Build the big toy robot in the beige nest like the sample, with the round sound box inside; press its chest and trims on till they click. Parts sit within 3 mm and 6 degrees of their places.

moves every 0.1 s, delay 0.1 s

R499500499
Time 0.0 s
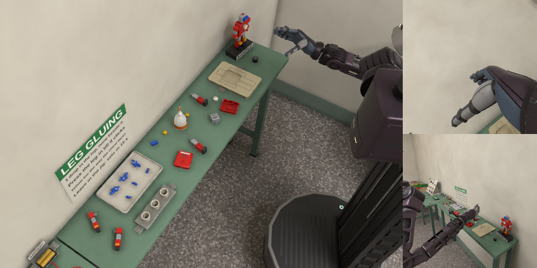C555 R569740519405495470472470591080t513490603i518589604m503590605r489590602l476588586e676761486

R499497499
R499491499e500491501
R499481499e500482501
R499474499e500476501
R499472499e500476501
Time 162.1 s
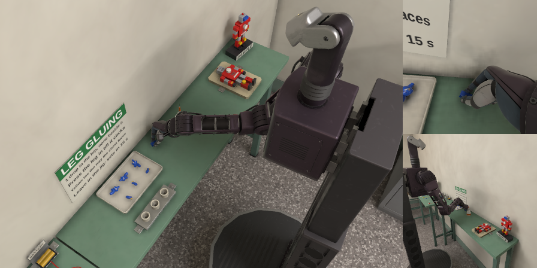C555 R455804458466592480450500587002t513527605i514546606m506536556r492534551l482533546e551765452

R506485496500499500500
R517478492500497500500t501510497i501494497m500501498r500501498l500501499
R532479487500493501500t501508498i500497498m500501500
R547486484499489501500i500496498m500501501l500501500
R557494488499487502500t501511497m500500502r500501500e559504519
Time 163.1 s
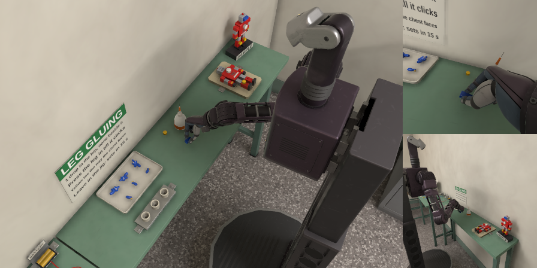C555 R491796460469590469429500570003t513526605i514546606m505537555r492536548l482535544e590760472

R525496558499492501500t502511497i501495498
R521497559499493500500t501508498i499497498m500499501r500499500l500500501
R519497560499494500500m500499502r500499502
R518497560500494500500t501509498l501499502
R517496561501494499500t501510497m500500502r500500502
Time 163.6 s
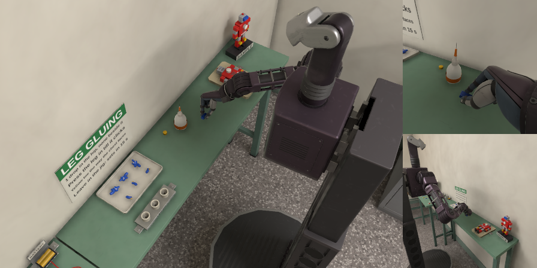C555 R502794488472589463420500561003t513526605i514546606m505537555r492535548l481535544e600739494

R517497561502494498500
R516496561502496498500
R515496562503498498500t501511497i501495498
R514495562503500498500t501512497i501494498m500500499r500500499
R514496561503501498500t501513496i501494497l500500499
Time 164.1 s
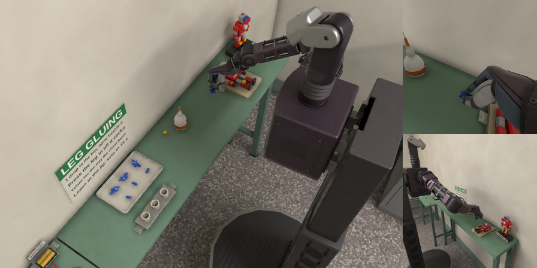C555 R510793518477591465416500555003t513526605i514546606m505537556r492535550l482534545e597722506

R514498556503502499500i501493497m500500498r500501498
R513499551t502514496i502492497m500500498l500501498
R511501539i502492497
R507501527i502492497r499500499
R504501514i501492496m500501499
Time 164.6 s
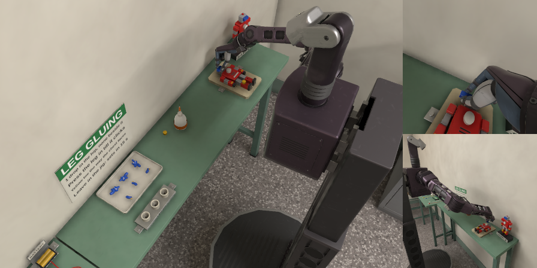C555 R516792543478592467417500556002t513527605i515546606m505537554r492536548l482535543e592727505

R502500505
R500499500501500499500t501510497i500494497
R500499499t501506498i500494498m500499501r500500501l500500501
Rm500499502
Rm500499503r500499502l500499502
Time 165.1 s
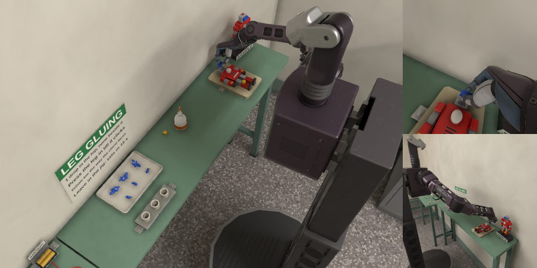C555 R517793546478592468417500556002t514528604i513549606m506538553r491536548l482535544e591727505

hold
hold
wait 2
R500499498
hold
hold
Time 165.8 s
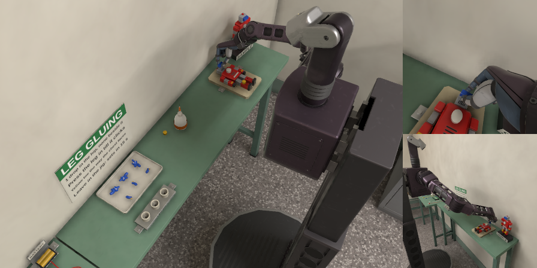C555 R517793546478592468417500556002t514528604i513549606m505537556r491535550l481534545e591727505

Rt499506498m500500501r500500501l501500501
R499499499
hold
R499499499500499500500
R500500498501498500500
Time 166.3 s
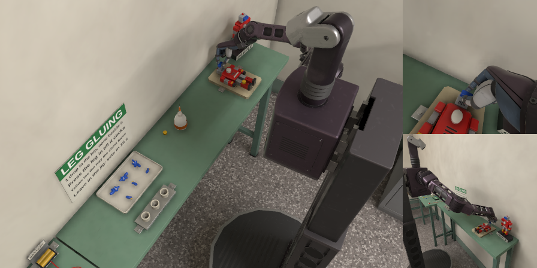C555 R517793546479592468417500556002t513528604i513549606m506537557r491535551l482534546e591727505

R499501498501497501500
R499504498501497501500
R499505498501497500500
R500505499
R500505499
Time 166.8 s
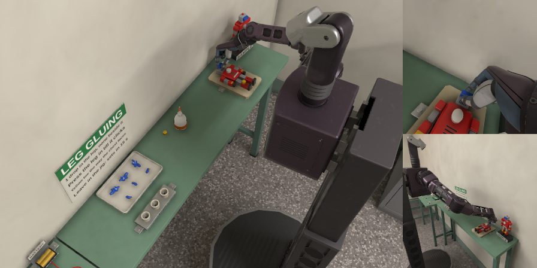C555 R517794545480593468415499552002t513528604i513549606m506537557r491535551l482534546e589729504

R500504499
hold
hold
hold
Rt501504499i501496499
Rt500501500i500499500
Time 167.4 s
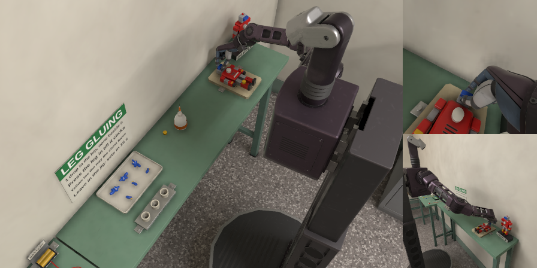C555 R517796545480593468415499552002t513528604i513549606m506537557r491535551l482534546e589730504

Rt500498500i500502500
Rt500496500i500503500
Rt500493500i499509499m500500501r500500501l500500501
Ri499507499m500499503r500499502
Rt500499500i500504499r500499503l500500501
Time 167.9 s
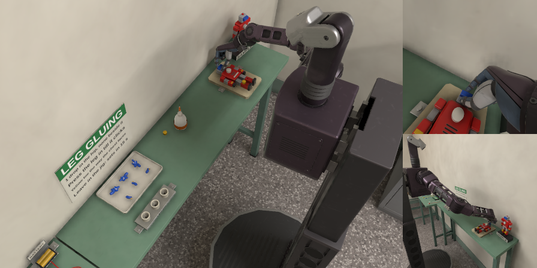C555 R517796545480593468415499552010t513523604i513555606m506537558r491535551l482534547e589730504

Rm500499503l500500501
Ri500499500m500500502r500500502l500500501
Rr500500502l500500501
Rm500501501l500500501
Rm500501501
hold
Rl501500501
R500495498
R499491497t500496500i500503500
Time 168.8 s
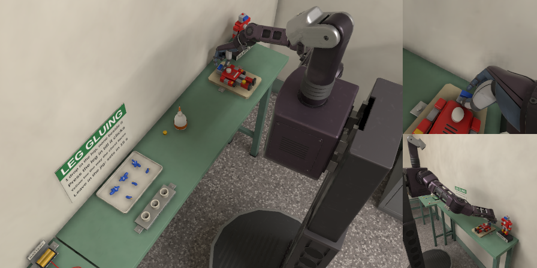C555 R517796545480593468415499552011t513523604i513556605m506537562r491534555l482534549e589729504

R496490486503497499500t500495500i500504500l500499501
R491493470506494497500
R486495454509490495500t500498500
R484496444511488494500
R482496439511486495500
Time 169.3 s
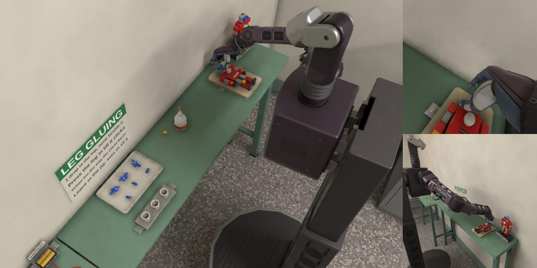C555 R514792534487596475410499544017t513518604i513560606m506537562r491534555l482533550e594723506

R483497439511484496500
R483499439511483496500
R484500440511482497500
R486501442511483498500
R488502442511483498500
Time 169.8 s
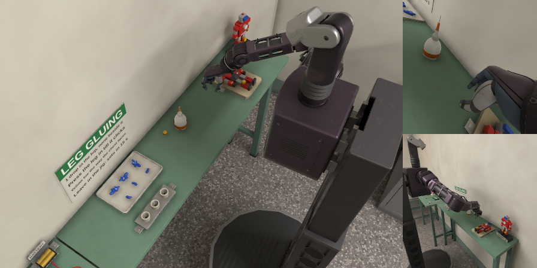C555 R506792505497600492402499518017t513518604i513560606m506537562r491534555l482533550e593727505

R489503440512483498500
R489503440513484499500
R486504439515485500500
R481504442516488501500
R470502449516491501500e462536474
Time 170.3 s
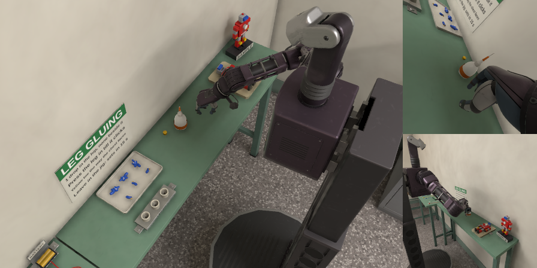C555 R500793478498599514400499492017t513518604i513560606m506537562r491534555l482533550e585742496

R458500458516494502500
R448499473515497502500
R443500483513500502500
R447503492511501501500
R454507495510502501500
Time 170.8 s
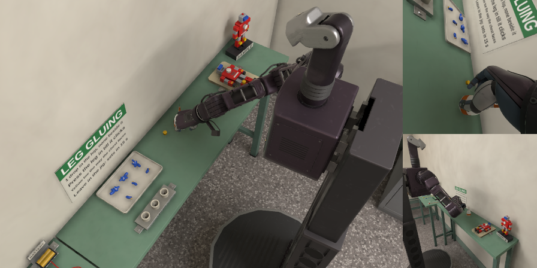C555 R478793463494592538401500486017t513518604i513560606m506537562r491534555l482533550e560754482

R471510498507501501500
R485512498505500501500
R497510499
hold
hold
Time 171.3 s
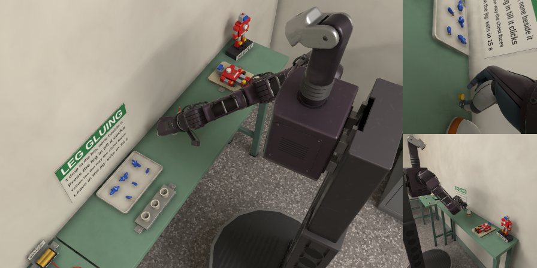C555 R467798462494588546401500486017t513518604i513560606m506537562r491534555l482533550e553755477

hold
hold
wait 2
R498500502
R496502506
R492505512
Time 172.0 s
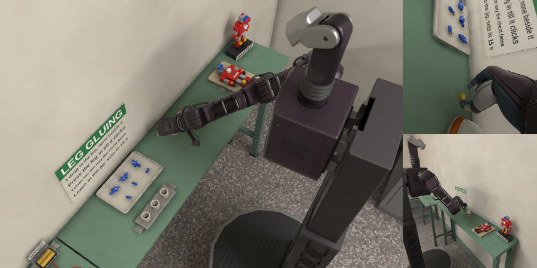C555 R467798464494589546401500486017t513518604i513560606m506537562r491534555l482533550e553755477

R491509515501500501500
R493512512
R496513506t500501500i500498500
R499511501t500506499i500494499m500500499r500500499l501500499
R500508499t500501500i500499500m499500500r501500500l501500500
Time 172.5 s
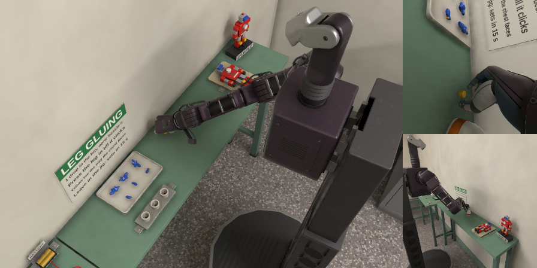C555 R464803468493588547401500486015t513520604i513558605m506537562r491534555l482533550e552755477

Rt500501500r500500501
Ri500502500m500500501r500500501
hold
Rt500504500i500496500
Ri500496500
Rt500504500
Rt500504500i500495500
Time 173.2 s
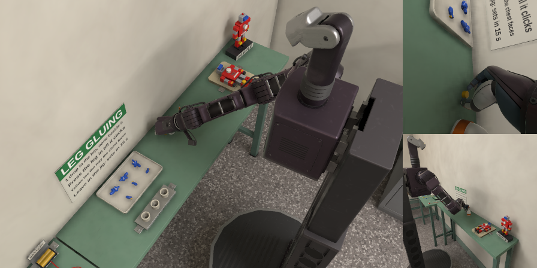C555 R464804468493588547401499486009t512524604i513555605m505537562r492534556l483533550e552755477

hold
Rt500503500i500495500
Rt500503501i501493500
Rt500504500
Rt501501500i501495499
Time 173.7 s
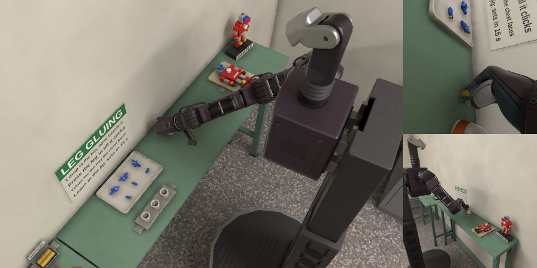C555 R464804468493588547401499486004t512527605i513552607m505537562r492534556l483533550e552755477

Rt501506498i502492497m500500499r500500498l500500499
Rt501507497i502490496m500500497l500500498
Rt501510497i502489497r500500497
Rm500500497l500500498
Rt500509498i501490497m500500497r500500498l501500498
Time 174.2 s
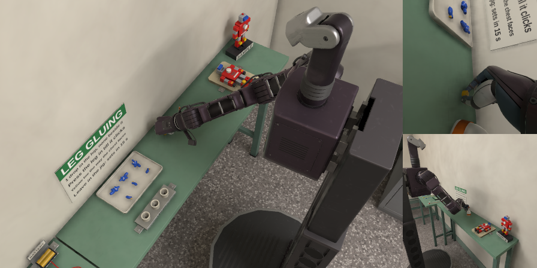C555 R464804468493588547401499486003t513528604i513550606m505537559r492534553l482533548e552755477

Rr500500498
Rt501509498m500500497r500500498l500500498
hold
Rm500500498r500500498l500500498
R501496499
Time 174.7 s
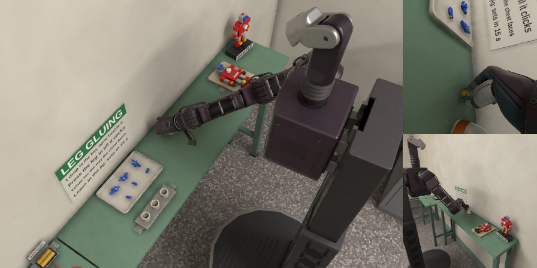C555 R464804468493588547401499486003t512528605i513550606m506537556r492534550l482533545e552755477

R503490498
R514483491498496500500t501508498i501492498m500500499r500501499l500501499e510495513
R528480485497492499500t501506498i501494498l500501500
R543480486497490499500m500500501r500501500l500501501
R553480493498490499500t501507498r500501501
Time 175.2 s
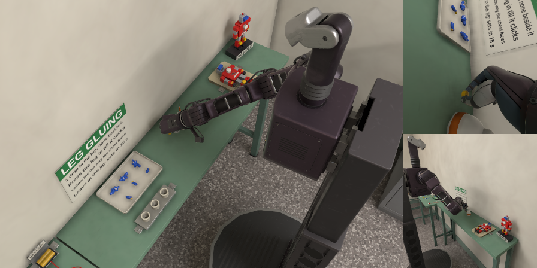C555 R473797464490589544402500478004t513527605i513550606m506537555r492534549l482534545e560753483

R555483509t501508498i501493498
R552486525i501492498
R546490538501503500500t501509498i501491498
R542492543501507500500t501509497i502490497m500500499r499500499l500500499
R540493546502511500500
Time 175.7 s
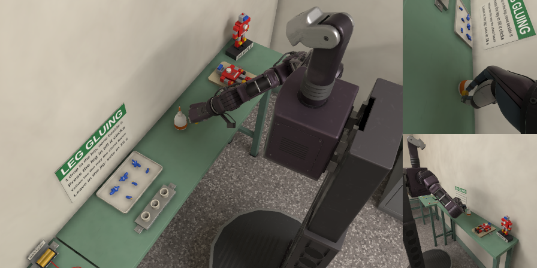C555 R498791477489590543403499477003t513528605i513551606m506537556r492535550l482534545e583743496

R541494546502513500500t501507498i501493498e538466518
R541494545502515500500t501506498m500500501
R542495543501518500500r500500501l500500501
R540495543501520499500t501507498i501494498
R538497542501521499500m500500501
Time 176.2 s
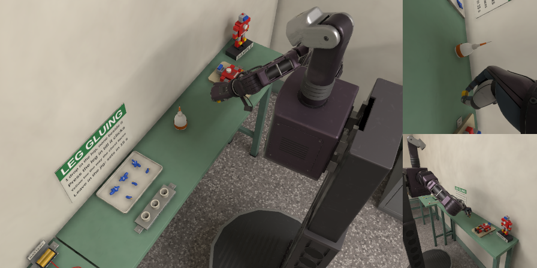C555 R518789499501589546400500504004t513527604i513550606m506537556r491535550l482534545e600726503

R534498543501522499500
R531500544501522500500
R528502546501522500500
R527504546501521499500
R527507542501519499500
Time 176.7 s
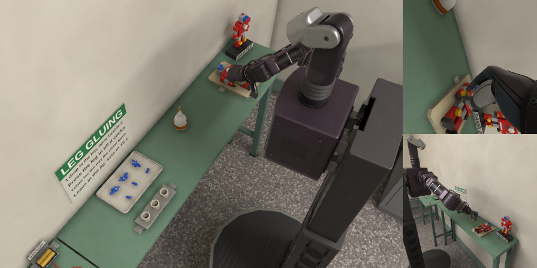C555 R534789521518589543408500539004t513528604i513551606m506537557r491535550l482534545e606716505

R526509534501516499500
R522509522501511500500
R516507511501506500500
R508504503
hold
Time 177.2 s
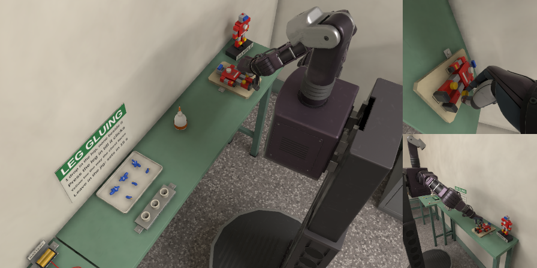C555 R544793531525588540416499554004t513528604i513551606m506537557r491535550l482534545e607713505

hold
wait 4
R500501499
R500504499499501500500
R500506500
R499506500499501499500
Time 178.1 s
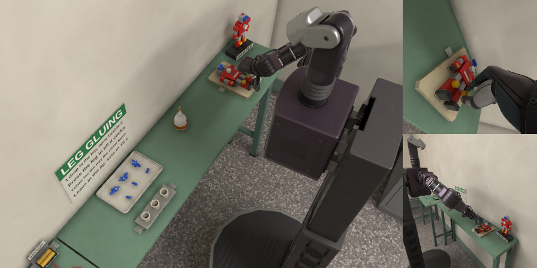C555 R544794531525588539416500554004t513528604i513551606m506537557r491535550l482534545e607714505

R499506499
R500505499
R500503499
hold
hold
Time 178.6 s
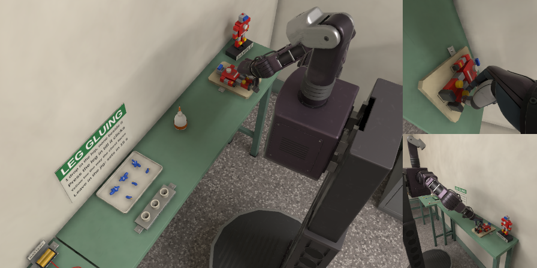C555 R544796531526588539416501554003t513528604i513551606m506537557r491535550l482534545e607716504

R500501500
R499500500t501508498i501492498
R500500500t501509498m500500499
Rr500500499
Rt501508498l501500499
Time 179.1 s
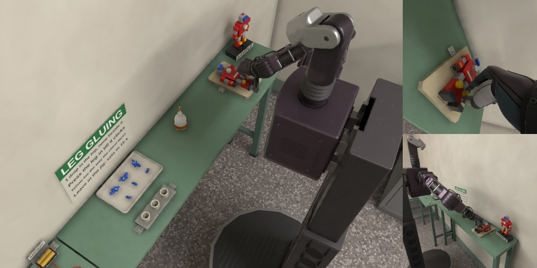C555 R544796531526588539416501554003t513528605i513551606m506537556r491535550l482534545e607716504

hold
hold
Rt501507498i501493498
Rt500503499i500497499
Rt500499500i500501500
Rt500497500i500503500
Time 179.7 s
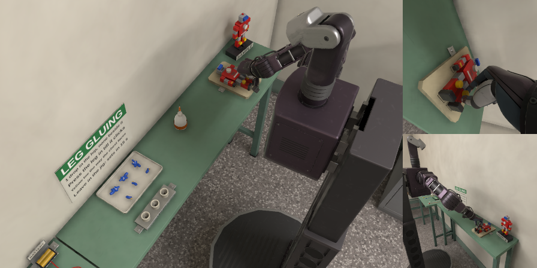C555 R544796531526588539416501554004t513528605i513551606m506537556r491535549l482534545e607716504

Rt500496500i499505500
Rt500493500i499507499m500500502r500500502l500500501
Rt500496500i500505499m500499503r500499504l500498502
Ri500502500m500499503l501498503
Rm500499503r500499504
